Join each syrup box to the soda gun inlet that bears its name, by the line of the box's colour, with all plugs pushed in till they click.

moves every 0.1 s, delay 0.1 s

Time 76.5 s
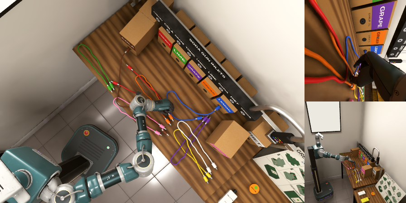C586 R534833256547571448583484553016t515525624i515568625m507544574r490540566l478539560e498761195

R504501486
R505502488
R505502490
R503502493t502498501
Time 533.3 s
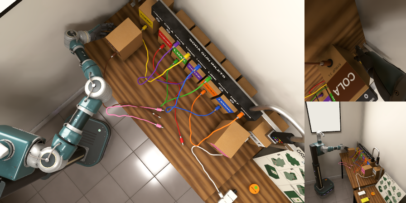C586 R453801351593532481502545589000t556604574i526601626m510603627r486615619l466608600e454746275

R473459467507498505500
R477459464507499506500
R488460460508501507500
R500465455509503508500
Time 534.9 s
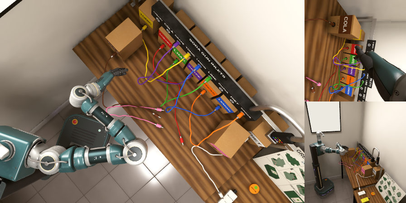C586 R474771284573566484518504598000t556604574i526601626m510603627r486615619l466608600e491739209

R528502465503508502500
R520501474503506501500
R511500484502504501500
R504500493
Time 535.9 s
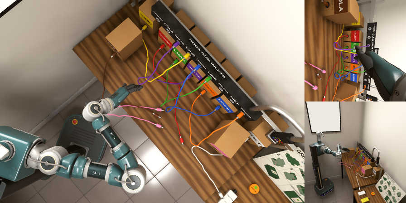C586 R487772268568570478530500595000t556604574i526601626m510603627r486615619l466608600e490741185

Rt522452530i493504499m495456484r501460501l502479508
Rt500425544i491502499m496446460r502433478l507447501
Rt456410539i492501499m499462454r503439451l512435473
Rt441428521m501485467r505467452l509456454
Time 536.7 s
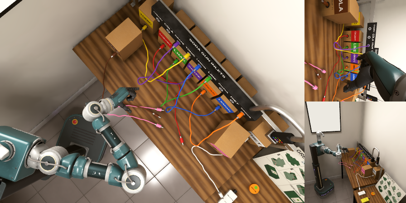C586 R487772268569570478530500595070t518489623i515606624m506544575r490540568l478539561e490741185

R512507487500506500500t498514501i500489501
R522514477500511500500t499515501i500489501
R531519468500515500500t500511500i500488500
R536523463500518500500t500511500i500488500
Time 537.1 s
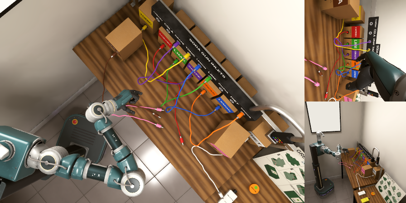C586 R494776262566570471540500592051t515503625i515594625m507543575r490540566l479539560e488742177

R538524461500519500500t500513500i500487500
R538524462500519500500t500512500i500488500
R538524463500518499500t500510500i500488500
R539527465500517499500t500509500i500488500
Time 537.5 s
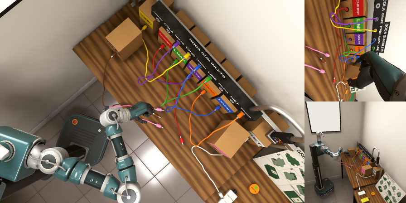C586 R507784248557570457560501580031t515515625i515580625m507543575r490540566l479539560e484742169

R539529468500516500500t500507500i500495500
R540533471500516500500t500503500i500496500
R540536475500514500500t500502499i500497499
R539539479500512499500t501513497i502485497m500500498r500501498l500500498
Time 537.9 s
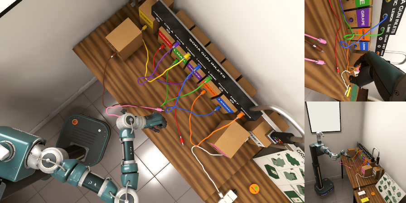C586 R523796234546570445577501564018t515524625i515570625m507543575r490540566l479539560e482741164

R538540483500511499500t500504499i500496499m500500499r500500499l500500499
R537541486500510499500t501513497i501489497m500500498r500500498l500500498
R537541488501509500500t499494502i498508502m499500501r500500501l501500501
R531535489501507500500
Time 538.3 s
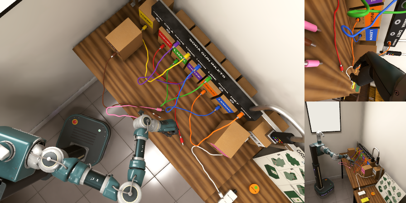C586 R541815225535569437587500549002t516534622i516559623m507543573r490540565l478539558e486742172

R523526492501505500500t499491502
R513515495500503499500
R505506499i500501500
R500501500
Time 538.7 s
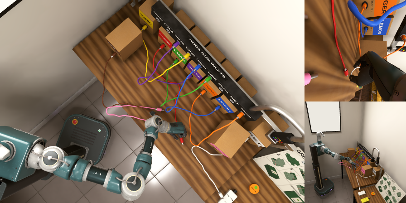C586 R550824222531569435590501543015t515526625i515568626m506544574r490540566l479539560e487744177

hold
hold
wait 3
R502507492500502500500
R504516486500503500500
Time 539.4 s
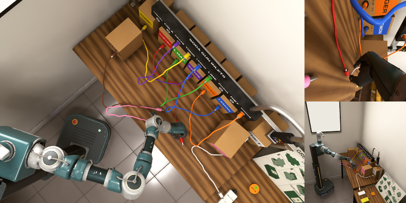C586 R550825222531569435590500543015t515525625i515568626m506544574r490540566l479539560e488744178

R504521486500503500500
R502519491
R500511496
R499505498
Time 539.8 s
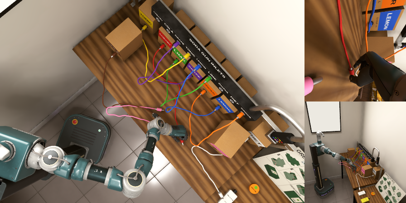C586 R552833217529569434592500540015t515525625i515568626m506544574r490540566l479539560e488746180

hold
hold
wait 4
Rt500504500i500497500
Rt500506500i500495500
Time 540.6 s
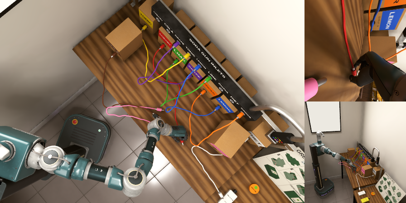C586 R552834217529569434591500540015t515525625i515568626m506544574r490540566l479539560e488746180

Ri500495500
Rt500505500i500494500
Rt500505500i500494500
Rt500505500i500496500
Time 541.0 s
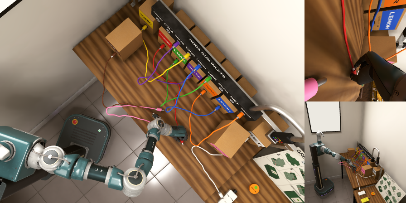C586 R552834217529569434591500540006t515531625i515563626m506543574r490540566l479539560e488746180

Rt501513496i502487496m500500499r500500499l500500499
Rt503525489i505474488m500500497r500500497l500500497
Rt504535482i507465481
Ri507467482m500500497r500500497l501500497
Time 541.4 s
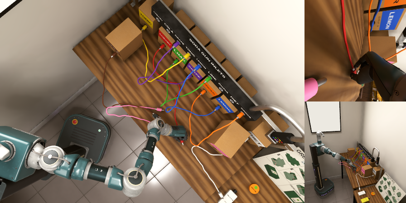C586 R552834217529569434591500540004t515533624i516560625m506544573r490540564l479539558e488746180

R498497500t505536482i507467482m500500497r500500497l501501497
R494487501m500500497
R488476503t505535483m500500497r500500497l500500498
R473469507500499500500m500500497r500500497l500500498
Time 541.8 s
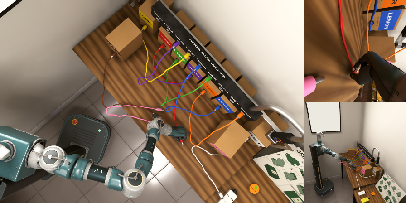C586 R551831217529569434591500540003t515534624i516559625m506544569r490540561l479540555e488745179

R459469512500497500500
R451471519500495500500m500500497r500501498l500501498
R449475524500492500500
R450479529500489500500m500500497r500501498
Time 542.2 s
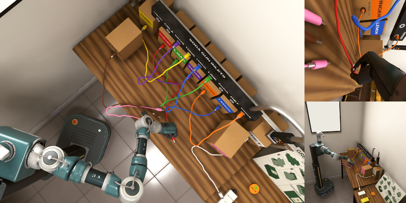C586 R535819223533569436589500545003t515534624i516559625m506544566r490541558l479540552e486742173

R452481532499487500500
R454482536499485501500m500501498r499501499l500501499
R455483538500484501500
R455483537500483500500
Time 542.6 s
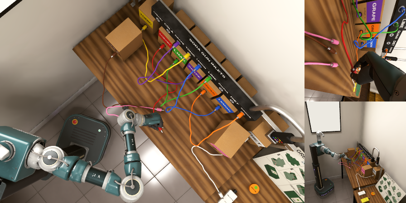C586 R517811237544569443579500561003t515534624i516559625m506545563r490541556l478541551e486742174

R455483537500483500500r500502499
R457482538500482500500
R458482539500481500500
R459482539500481500500
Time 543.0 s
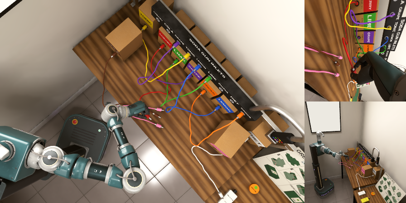C586 R500805253557569456562500579004t515534624i516559625m506545563r490543556l478542551e489745182

R460483539500480500500e506502527
R463482540500480500500
R464481540500479500500
R464482539500479500500
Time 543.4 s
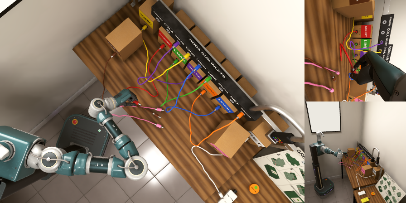C586 R485798271567569473538500593004t515534624i516559625m506545563r490543556l478542551e491747194

R465482539500479500500
R466483539500479500500
R468481540501479500500
R474479540501479500500e499492519
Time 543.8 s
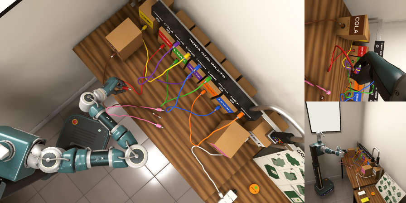C586 R472791288572569493509501600004t515534624i516559625m506545563r490543556l478542551e492747206

R482475542501480500500
R494471543500480501500
R504467544500480501500
R513465544501481501500
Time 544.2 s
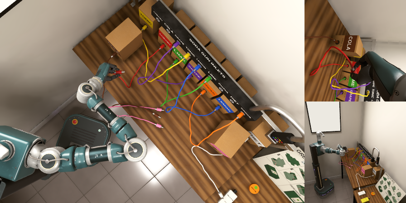C586 R467779308570569515478501598004t515534624i516559625m506545563r490543556l478542551e491743214

R517464543501481500500
R519465543501482500500
R521466543501483500500e498489510
R525472544501484500500e497488514
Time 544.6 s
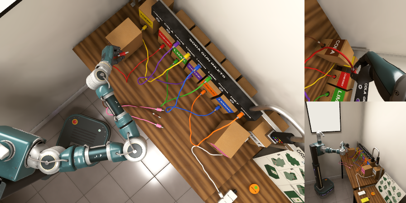C586 R474767325565569531457501590004t515534624i516559625m506545563r490543556l478542551e491740216

R530477544501486500500e496491518
R535486543500489500500
R538491541500491500500
R539496539501492500500
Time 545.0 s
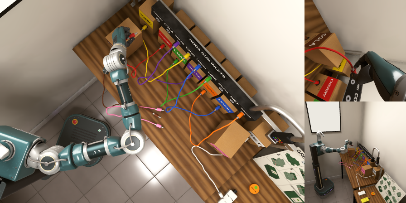C586 R489759345558570542441501580004t515534624i516559625m506545563r490543556l478542551e488736227

R538498536501494500500
R530499528501496500500
R519500519500497499500
R509499509
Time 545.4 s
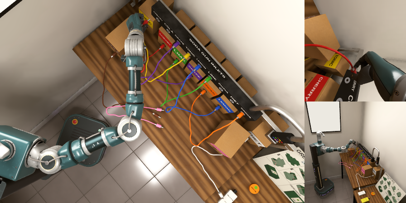C586 R501759357555570546436500577004t515534624i516559625m506545563r490543556l478542551e485737236

hold
hold
hold
R499500499
